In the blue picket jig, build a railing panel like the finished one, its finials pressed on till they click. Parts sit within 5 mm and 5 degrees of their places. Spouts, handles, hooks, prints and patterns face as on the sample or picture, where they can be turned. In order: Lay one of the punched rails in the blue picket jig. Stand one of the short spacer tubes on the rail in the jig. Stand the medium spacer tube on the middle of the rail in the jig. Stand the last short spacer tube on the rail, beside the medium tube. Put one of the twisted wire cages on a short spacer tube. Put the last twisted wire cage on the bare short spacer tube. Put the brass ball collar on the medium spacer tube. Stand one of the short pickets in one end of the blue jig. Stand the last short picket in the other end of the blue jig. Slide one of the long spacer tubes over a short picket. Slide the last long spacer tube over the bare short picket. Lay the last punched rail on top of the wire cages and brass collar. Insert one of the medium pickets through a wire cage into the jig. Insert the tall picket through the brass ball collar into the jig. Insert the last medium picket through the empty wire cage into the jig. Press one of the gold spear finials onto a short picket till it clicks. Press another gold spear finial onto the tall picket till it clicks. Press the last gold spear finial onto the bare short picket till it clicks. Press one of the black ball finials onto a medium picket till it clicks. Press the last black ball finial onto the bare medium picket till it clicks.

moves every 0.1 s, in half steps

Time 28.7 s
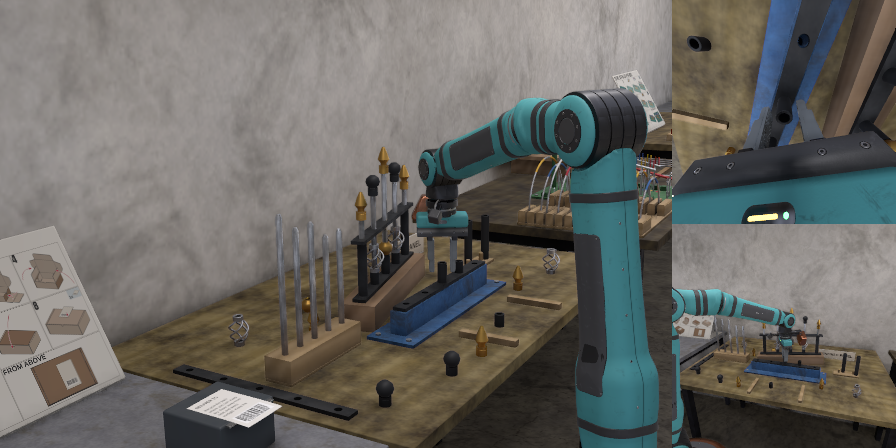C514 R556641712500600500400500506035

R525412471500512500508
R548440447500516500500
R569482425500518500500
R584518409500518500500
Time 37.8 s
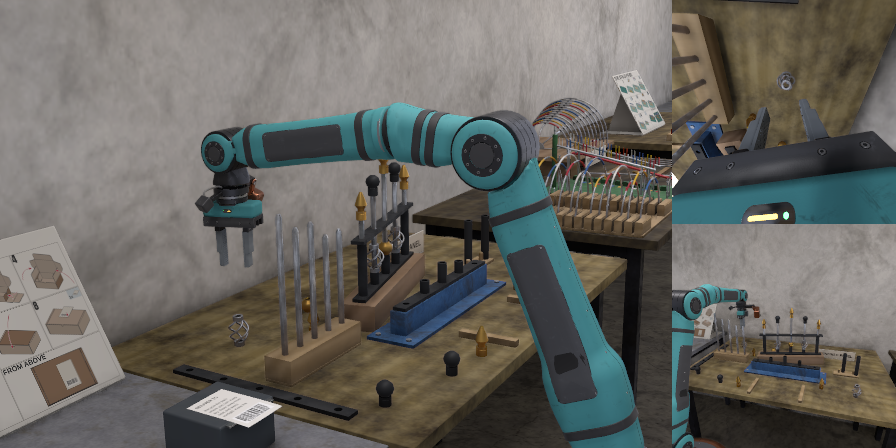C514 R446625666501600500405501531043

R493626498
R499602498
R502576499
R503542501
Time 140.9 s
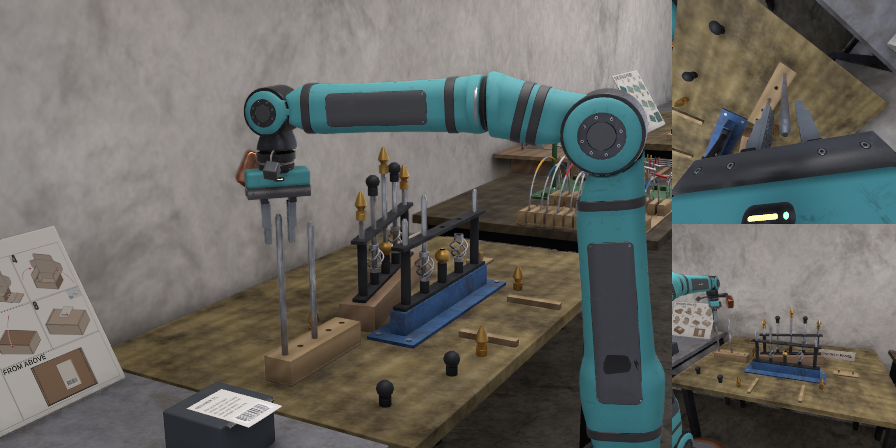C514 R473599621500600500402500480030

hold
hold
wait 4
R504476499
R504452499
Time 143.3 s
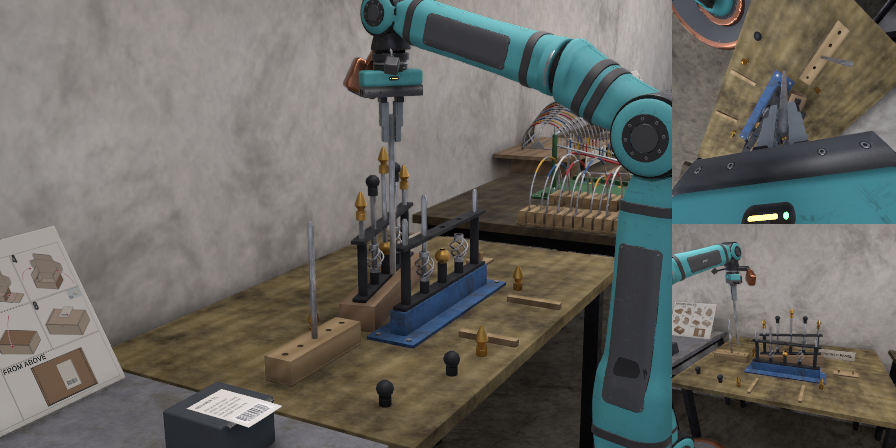C514 R525560650500600499402500480011

R623466565
R623466565
R619468571
R612468581
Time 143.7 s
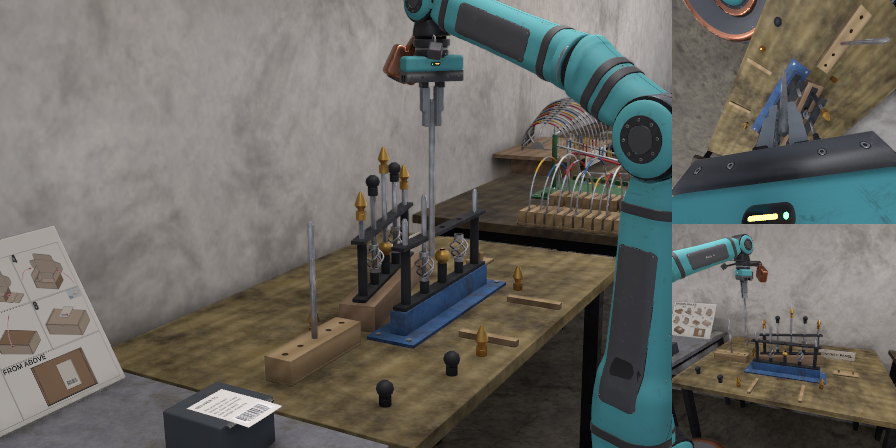C514 R547554663499600499402499480011

R598468595
R583468607
R560470620
R538472629
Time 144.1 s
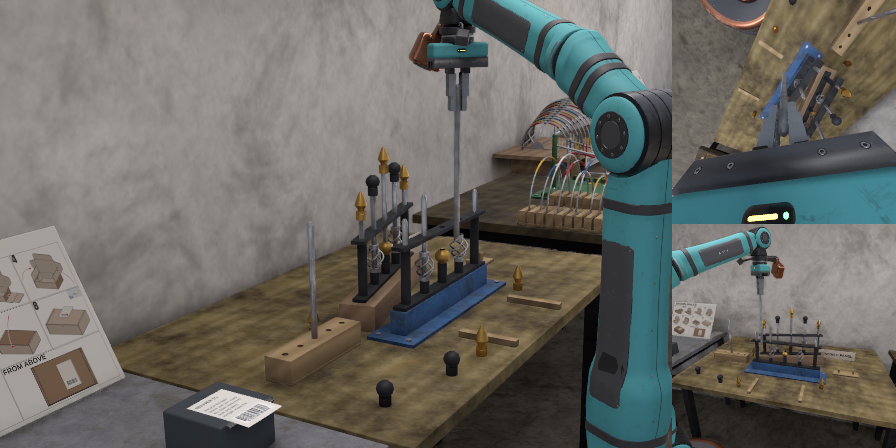C514 R560549681500600499402499480011

R513474635
R491478635
R474482629
R468488614
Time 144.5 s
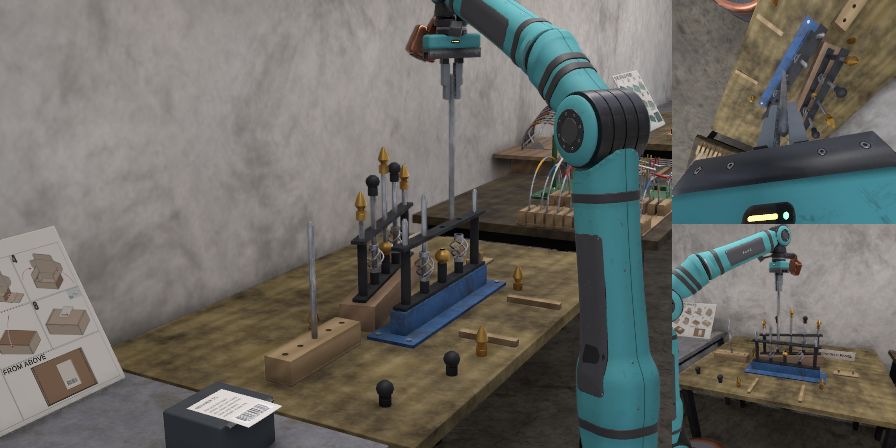C514 R559546701500600499402500480011

R473504579
R485520545
R494520513
R498512501
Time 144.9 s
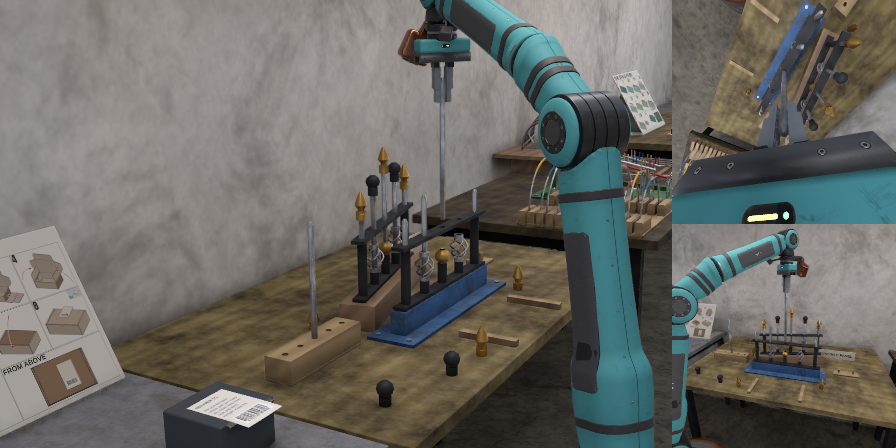C514 R556548712500600500402500480011

hold
hold
hold
R500496496
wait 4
R498496494
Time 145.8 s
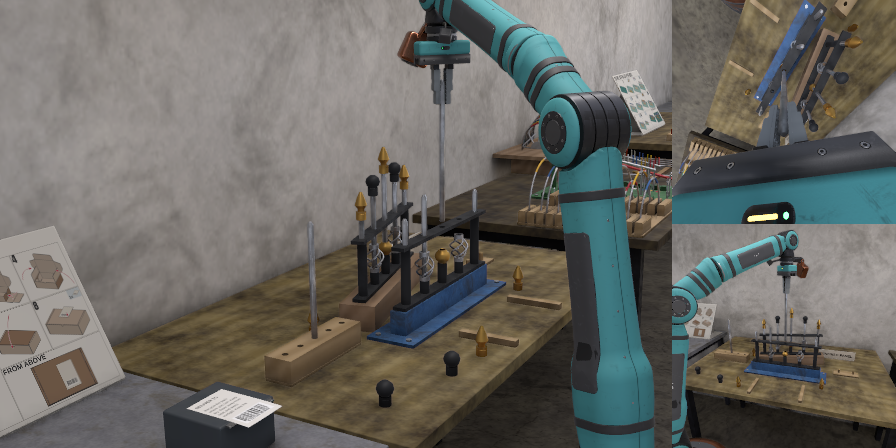C514 R556549712500600500402500480011

R497496493
hold
hold
hold
R501510497
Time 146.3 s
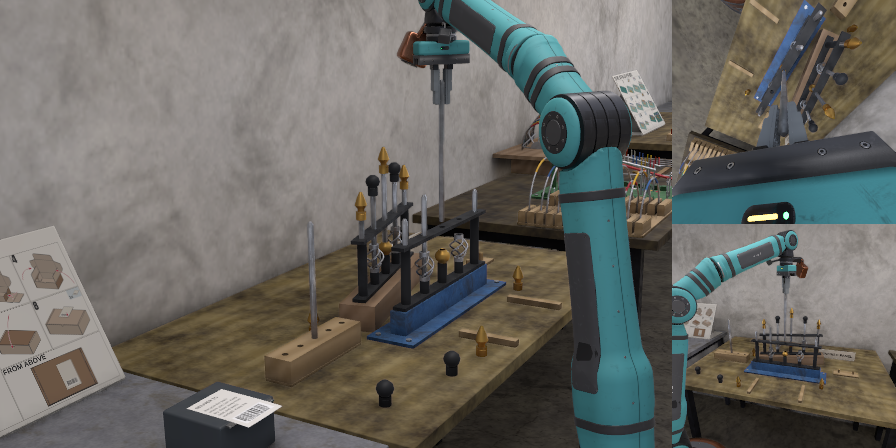C514 R555549712500600500402500480011

R501524497
R503538497
R501546497
R501550497
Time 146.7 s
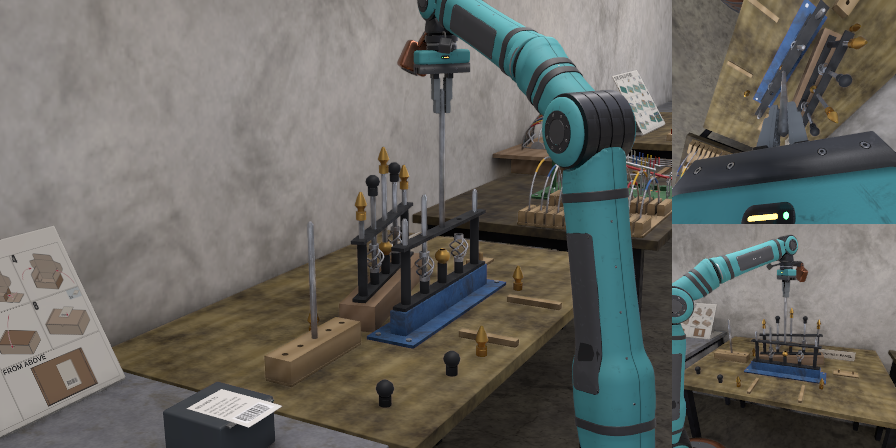C514 R556554712500600500402500480011

R500552496
R500550496
R500550496
R499548498
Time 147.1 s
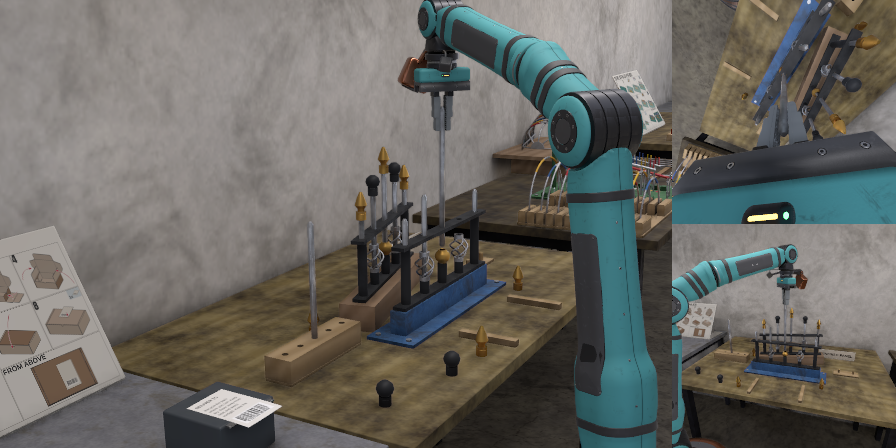C514 R556563712500600500402500480011

R499548496
R500546496
R500544496
R500540496
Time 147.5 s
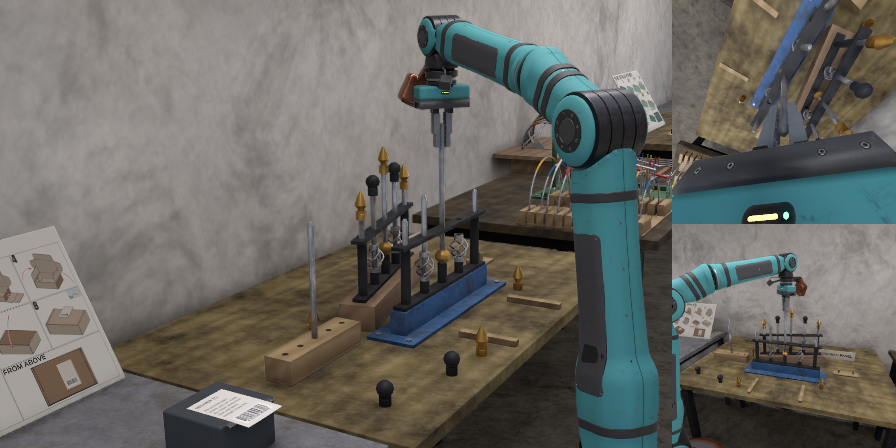C514 R556572712500600500402500480011

R500534496
R500524496
R500514496
hold
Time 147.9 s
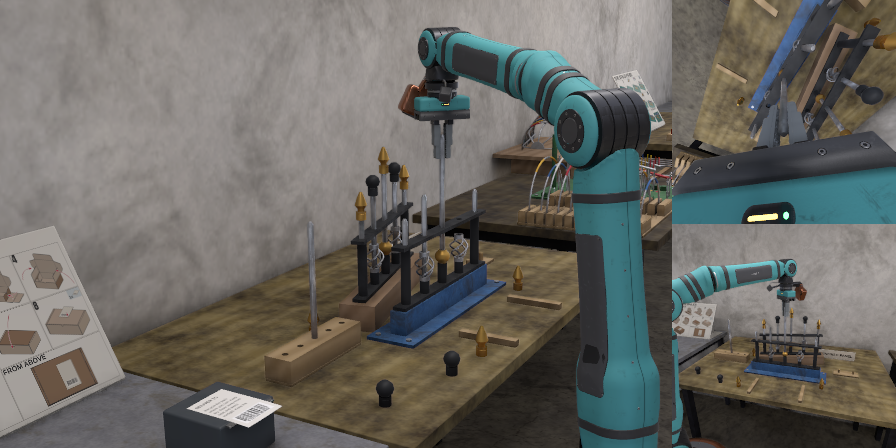C514 R556579712500600500402500480011

hold
hold
R499510498
R499526498
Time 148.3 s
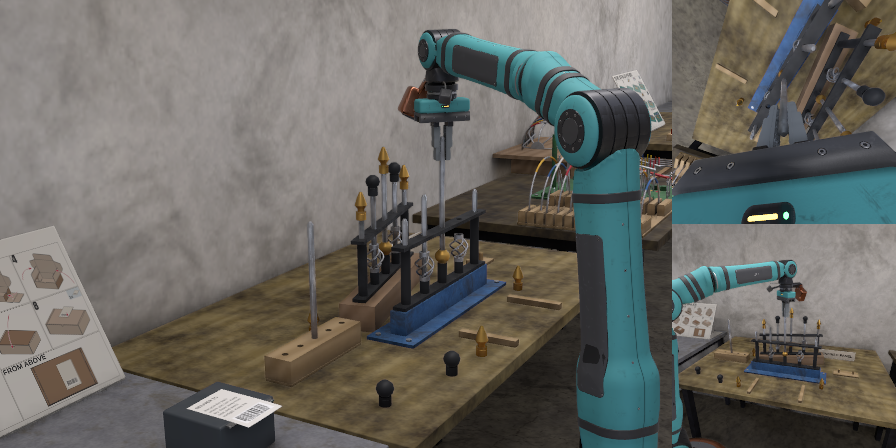C514 R556580712500600500402500480011

R501536497
R501534497
R500532496
R500534496
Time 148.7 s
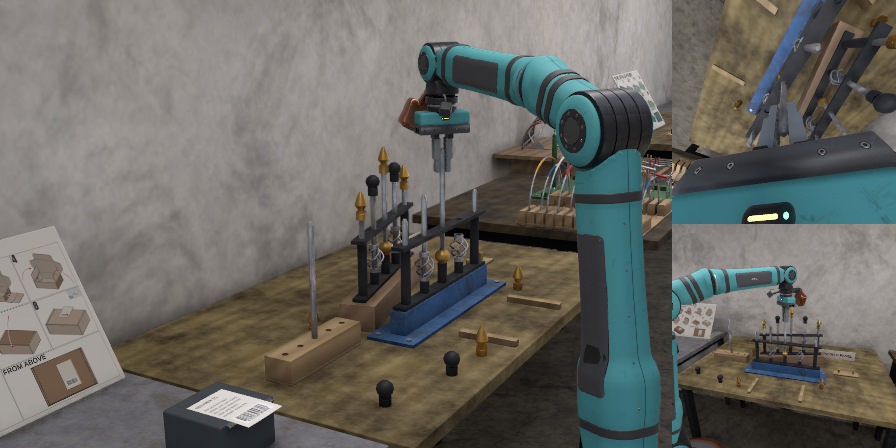C514 R556587712500600500402500480011

R499542496
R500550496
R501550497
R501544497
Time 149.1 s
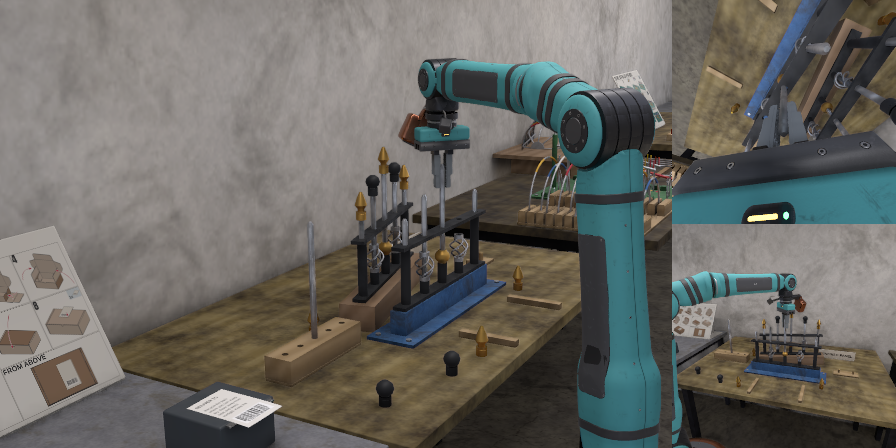C514 R556595712500600500402500480011

R501528497
R501516497
hold
hold
hold
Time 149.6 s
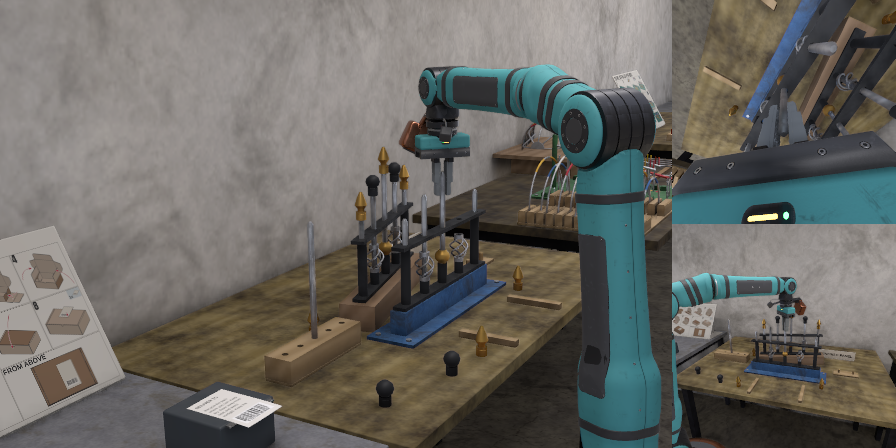C514 R556599712500600500402500480011

R499498496500500500514
hold
hold
hold
